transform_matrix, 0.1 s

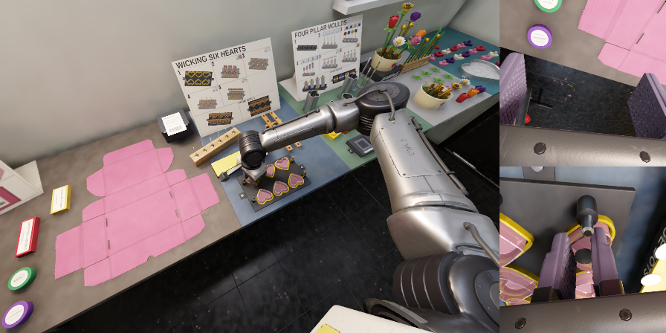R 465 -242 821, 0 0 -100, 100 9 0, 17. L 620 407 1043, 0 0 -100, 0 -100 0, 94. Camera 215 -42 1404, 42 -32 -85, -61 -79 0
right matrix: -0.088 0.996 -0.001 0.465 0.996 0.088 0.002 -0.242 0.002 -0.001 -1.000 0.821; gripper: 0.017
left matrix: 1.000 0.001 0.000 0.620 0.001 -1.000 0.000 0.407 0.000 0.000 -1.000 1.043; gripper: 0.094

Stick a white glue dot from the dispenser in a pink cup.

right matrix: -0.088 0.996 -0.001 0.465 0.996 0.088 0.001 -0.242 0.001 -0.001 -1.000 0.821; gripper: 0.025
